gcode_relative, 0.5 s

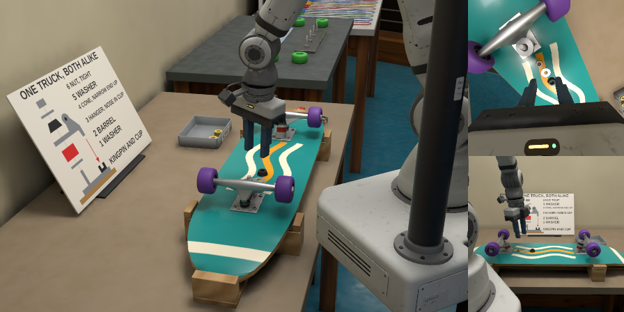R 356 229 979, 10 -1 -100, 92 39 9, 34. Base. Camera -651 718 1489, 83 -36 -43, -41 -91 -3

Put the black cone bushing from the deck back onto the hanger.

G91 G1 X31.9 Y-28.2 Z-32.5 A0.5 B4.7 C23.0 S34.0
